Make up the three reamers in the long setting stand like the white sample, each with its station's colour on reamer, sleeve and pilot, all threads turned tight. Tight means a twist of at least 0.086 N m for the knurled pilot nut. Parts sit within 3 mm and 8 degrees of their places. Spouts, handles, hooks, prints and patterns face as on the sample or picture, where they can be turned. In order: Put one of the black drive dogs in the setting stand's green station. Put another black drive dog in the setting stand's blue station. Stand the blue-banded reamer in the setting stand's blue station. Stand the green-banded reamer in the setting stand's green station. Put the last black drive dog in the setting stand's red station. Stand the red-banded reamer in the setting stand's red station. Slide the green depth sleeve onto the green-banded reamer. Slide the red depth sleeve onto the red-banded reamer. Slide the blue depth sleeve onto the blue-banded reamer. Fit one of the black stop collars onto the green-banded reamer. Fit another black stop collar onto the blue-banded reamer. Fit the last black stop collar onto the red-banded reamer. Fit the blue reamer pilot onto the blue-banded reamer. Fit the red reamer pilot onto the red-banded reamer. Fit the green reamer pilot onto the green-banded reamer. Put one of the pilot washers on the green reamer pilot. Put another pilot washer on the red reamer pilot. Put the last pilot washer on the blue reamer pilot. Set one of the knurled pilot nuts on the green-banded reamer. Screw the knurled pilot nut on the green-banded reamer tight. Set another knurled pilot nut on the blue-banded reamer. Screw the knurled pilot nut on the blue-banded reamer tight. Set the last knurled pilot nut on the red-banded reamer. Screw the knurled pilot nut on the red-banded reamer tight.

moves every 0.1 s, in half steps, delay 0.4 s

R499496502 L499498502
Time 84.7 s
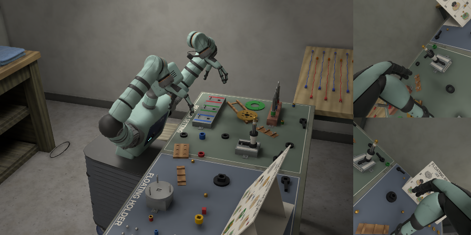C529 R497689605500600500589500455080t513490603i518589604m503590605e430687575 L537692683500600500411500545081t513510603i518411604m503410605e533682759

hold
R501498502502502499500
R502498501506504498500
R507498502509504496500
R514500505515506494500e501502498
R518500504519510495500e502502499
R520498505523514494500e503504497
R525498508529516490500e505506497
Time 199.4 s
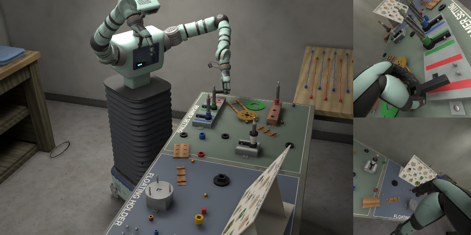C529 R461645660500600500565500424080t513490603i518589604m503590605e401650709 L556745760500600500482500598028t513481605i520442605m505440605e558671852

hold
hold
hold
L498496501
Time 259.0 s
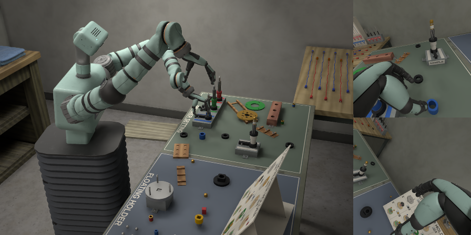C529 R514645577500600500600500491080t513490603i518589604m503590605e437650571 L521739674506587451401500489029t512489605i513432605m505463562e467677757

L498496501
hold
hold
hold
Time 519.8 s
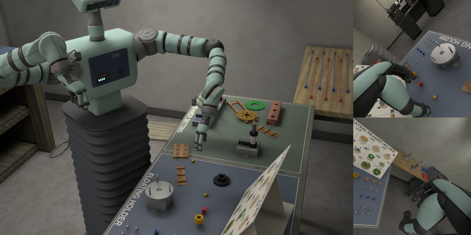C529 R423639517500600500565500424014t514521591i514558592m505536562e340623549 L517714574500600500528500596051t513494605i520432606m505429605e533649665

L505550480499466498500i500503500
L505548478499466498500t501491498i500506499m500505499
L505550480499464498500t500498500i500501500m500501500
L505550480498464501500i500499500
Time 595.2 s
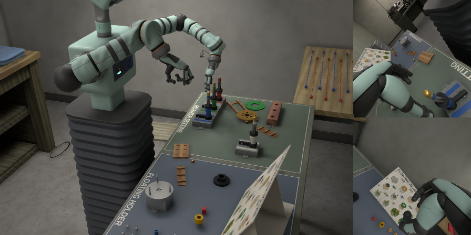C529 R497639554500600500594500466014t514521591i514558592m505536562e409623540 L532709702500600500530500595076t514507604i517413605m505422606e496650779

L492498486500490500500t500489501i500509500m500511500
L489496468500484500500t500488501i500511500m500512500e507494494
L484496448500474500500t500488500m500512500
L481496437500466500500t500489500i500508499m500512500
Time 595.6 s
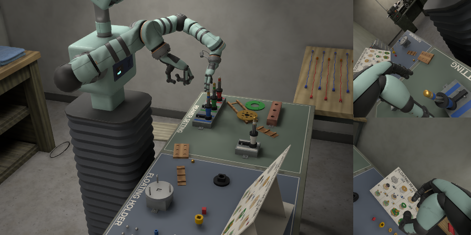C529 R497639554500600500594500466014t514521591i514558592m505536562e409623540 L531709702500600500529500596081t513510603i520413605m505411605e496650779

L478498433500464500500t500488500i500511500m500512500
L478498431499464498500t500488500i500512500m500512500
L478498433499464498500t500498500i500501500m500501500
L478496433498464501500t500490498i500504499m500505499
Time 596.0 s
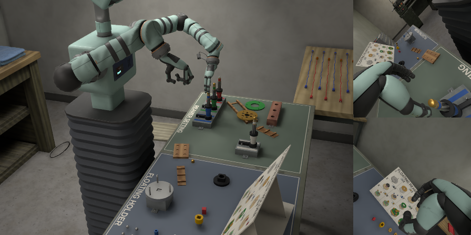C529 R497638554500600500594500466014t514521591i514558592m505536562e409623540 L530709695500600500517500599061t513497605i520424606m505423605e498649778

L478496433498464501500t500499500i500504500m500503500
L480496433500462500500t500497500i500505500
L480496433500462500500t500498500i500501500m500501500
L480496431499462498500t501486497i500506499m500506498
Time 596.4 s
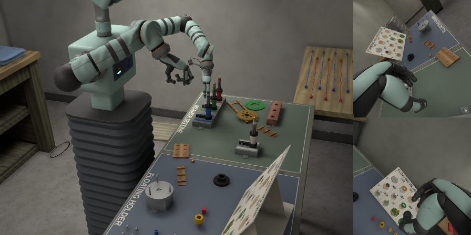C529 R497639554500600500594500466014t514521591i514558592m505536562e409623540 L525709679500600501487499599039t513486605i520434605m505435605e505650769

L478498433498462499500t500498500i500502500m500502500
L478496433498464499500t500503500i500501500m500500501
L478496433500464500500t499507501
L478496433500462500500
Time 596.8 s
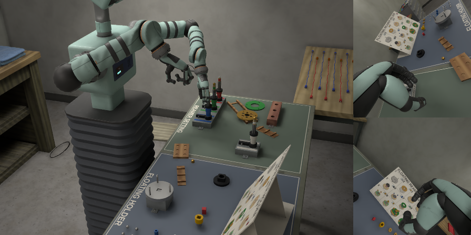C529 R497639554500600500594500466014t514521591i514558592m505536562e409623540 L521709663500600501460499592030t513481604i520438605m505439605e513656756

L481498435498462501500
L479498435498464501500
L478496433499464498500
L478498433499464498500
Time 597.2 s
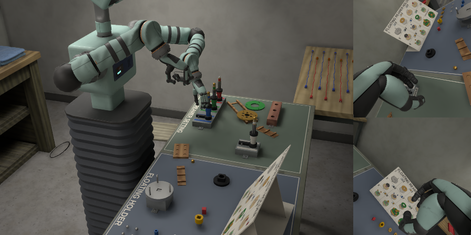C529 R497639554500600500594500466014t514521591i514558592m505536562e409623540 L518709650500600500439500579027t513480604i520440605m505440605e517660742

L479500435500464500500
L480514439498464501500
L481542445498468501500
L487570458499476498500
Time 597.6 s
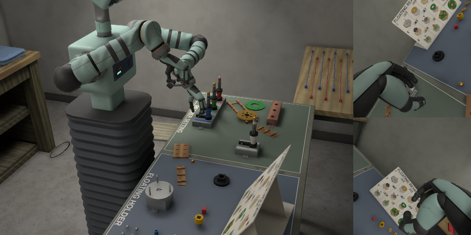C529 R497639553500600500594500466014t514521591i514558592m505536562e409623540 L513709633500600500417500556029t513481604i520440605m505440606e518662714

L492592477499486498500e469552463
L496602493498494501500e475554484
L499604502e476554496
L500592506e477548498
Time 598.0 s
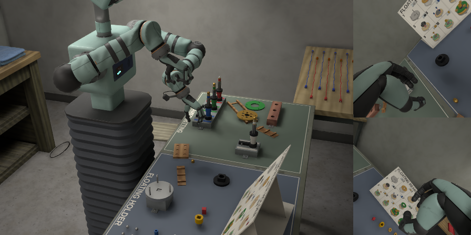C529 R497639553500600500594500466014t514521591i514558592m505536562e409623540 L509716619500600500406500534029t513481604i520440605m505440606e512666696

L500568506e481534499
L497542505
hold
L499500502
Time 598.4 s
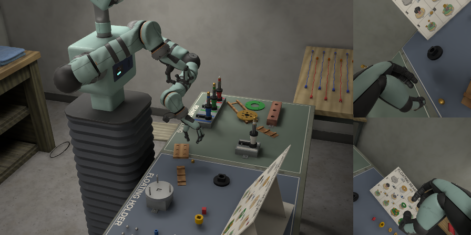C529 R497639553500600500594500466014t514521591i514558592m505536562e410623541 L509738617500600501404500529029t513481604i520440605m505440606e507677694

hold
hold
hold
hold
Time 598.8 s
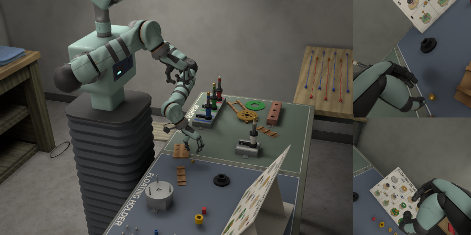C529 R497639553500600500594500466014t514521591i514558592m505536562e409623540 L509746617500600500405500530029t513481604i520440605m505440606e505680694

L499496504
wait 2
L499510502
L499524502
L497534503
L495538503
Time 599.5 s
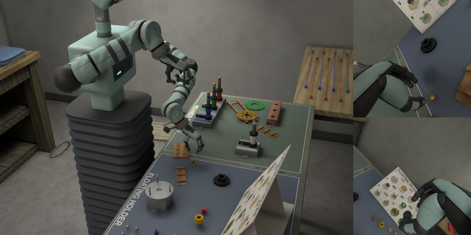C529 R497639553500600500594500466014t514521591i514558592m505536562e409623540 L509746617500600500405500530029t513481604i520440605m505440606e505680694

L497536503
L499532502
L499524502
L499516502
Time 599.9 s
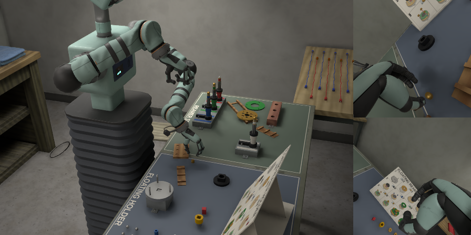C529 R497639553500600500594500466014t514521591i514558592m505536562e409623540 L509752617500600500405500530029t513481604i520440605m505440606e503684693

hold
L499500502
hold
Lt500496500i500504500m500506499
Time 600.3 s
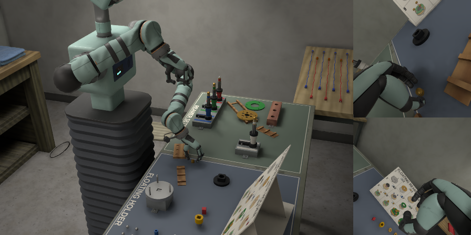C529 R497639553500600500594500466014t514521591i514558592m505536562e409623540 L508759617500600500405500530029t513481604i520440605m505440606e500687693

hold
Lt500496500
Lt500496500i500504500m500505500
Li500504500
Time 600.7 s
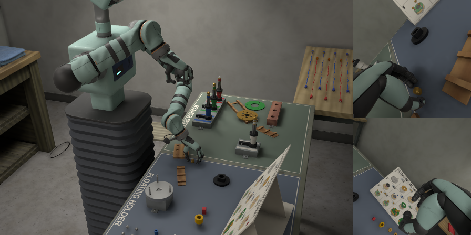C529 R497639553500600500594500466014t514521591i514558592m505536562e409623540 L508760617500600500405500530029t513481604i520440605m505440606e500687692

Lt500497500i500504500m500504500
Lt500497500i500504500m500505500
Lt500497500i500504500
Lt500496500i500504500m500504500
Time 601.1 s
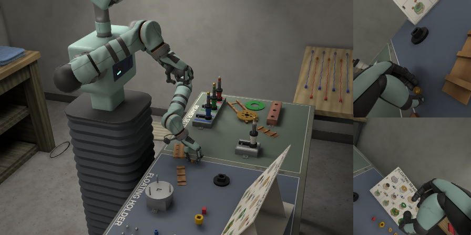C529 R497639553500600500594500466014t514521591i514558592m505536562e409623540 L508760617500600500405500530017t513476604i520445605m505447605e500687692

Lt500496500i500504500m500505500
Lt500501500i500505500m501500500
Lt500497499i500501499m500501499
Lt501492498i499502499m500502498
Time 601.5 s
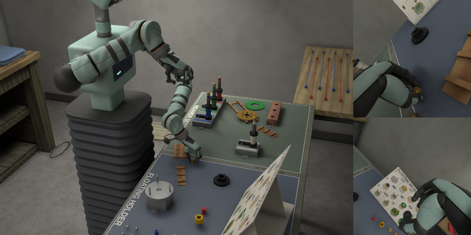C529 R497639553500600500594500466014t514521591i514558592m505536562e409623540 L508760617500600500405500530010t513474604i520450605m505452605e500687692

Lt501489497m499504498
Lt501492498m500503499
Li500504499m500503499
Li500505498
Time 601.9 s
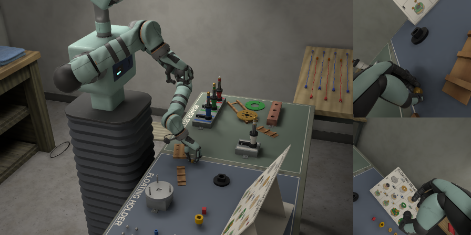C529 R497639553500600500594500466014t514521591i514558592m505536562e409623540 L508760617500600500405500530009t513473604i520451605m505453605e500687692

Lt500493498
Lm500504498
L499484502e508490498
L499462502t500492498e515480500
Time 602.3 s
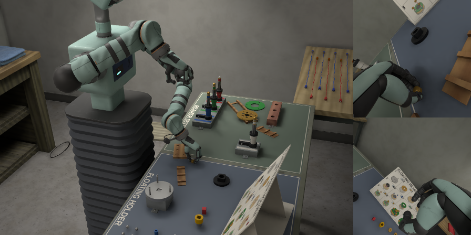C529 R497639553500600500594500466014t514521591i514558592m505536562e409623540 L508760617500600500405500530007t513472604i520450606m505453605e500687692

L504448509500496500500e521478509
L518446520500490500500e523478517
L531444533500482500500t501490497i498505499e525478524
L550432547500474500500m499504498e531468533
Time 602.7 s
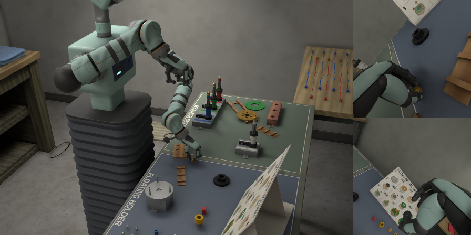C529 R497639553500600500594500466014t514521591i514558592m505536562e409623540 L508758617500600500405500530007t513472604i521451605m506453605e501686692

L558426555500468500500
L560426557500466500500i499506498
L560424557502466499500
L561424558502466499500
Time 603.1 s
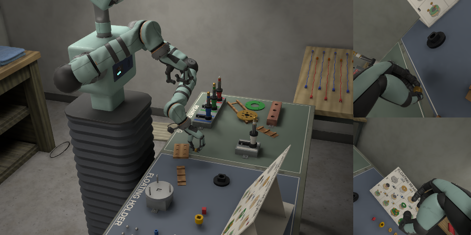C529 R497639553500600500594500466014t514521591i514558592m505536562e410623540 L515743624500600500401500517007t513471604i520451605m505453605e508679699

L561424558502466499500
L561424558502466499500
L560424557500466500500
L560424557500468500500
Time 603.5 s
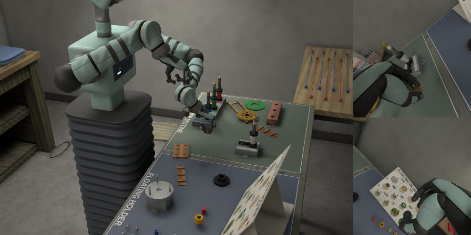C529 R497639553500600500594500466014t514521591i514558592m505536562e409623540 L527729634500600500400500495007t513471604i520451606m505454605e513673706

L553434550500472500500
L537452538502478499500
L521470524502488499500
hold
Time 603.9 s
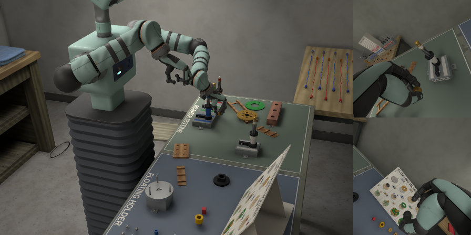C529 R497639553500600500594500466014t514521591i514558592m505536562e409623540 L540713646500600499405500470006t513471604i520451605m505454605e518663714

L501494504
hold
hold
B500502505
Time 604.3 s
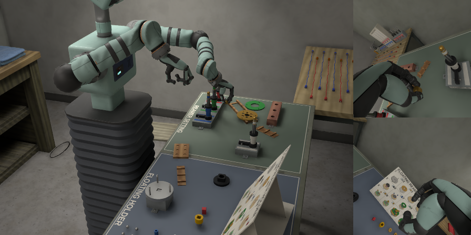C529 R497639553500600500594500466014t514521591i514558592m505536562e409623540 L548705653500600500409500458006t513471604i520451605m505454605e520655718

B500508518
B501516535
B501523550
B501527558
B501528559
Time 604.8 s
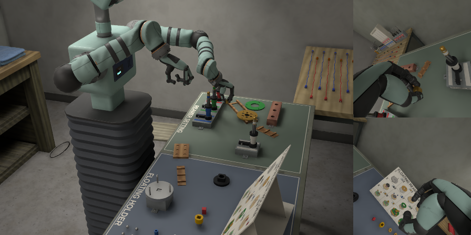C529 R497639554500600500594500467014t514521591i514558592m505536562e410623541 L548704654500600500409500458006t513471604i520451605m505454605e520655719

Lt500491497m500503499 B501525553
B501519540
B500510522
B500505512
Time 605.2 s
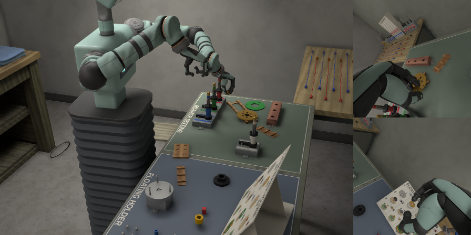C529 R519639579500600500598500482014t514521591i514558592m505536562e439623553 L553705685500600500417500444006t513471604i520451605m505454605e513655749

B502507518
B505515534
B507522550
B508526558
